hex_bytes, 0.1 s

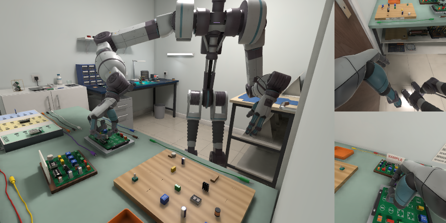R -241 319 622, 22 94 -26, -71 -2 -70, 0, tips 24 45 133, 27 71 136, 9 56 78. L 448 326 838, -22 88 42, 33 -34 88, 119, tips 21 14 152, 30 -130 154, 6 -130 154. Base. Camera 376, 1 31 95, 100 -2 0

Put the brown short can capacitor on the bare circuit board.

7EC80280A800800800FEC800800800800800800800800800800800800800800800000800800800800800800800800800800800800
